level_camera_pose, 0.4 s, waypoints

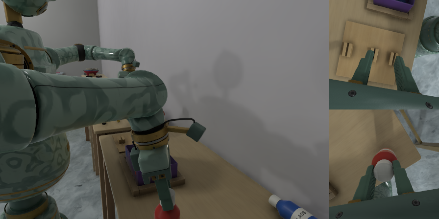R 7 273 348, 23 97 0, 1 0 -100, 30. L -158 192 983, 15 91 -38, -93 -1 -38, 36. Base. Camera 438, 0 26 97, 100 -1 0
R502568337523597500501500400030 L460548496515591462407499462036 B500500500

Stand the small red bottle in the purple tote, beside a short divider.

R493555375522597506522501402024
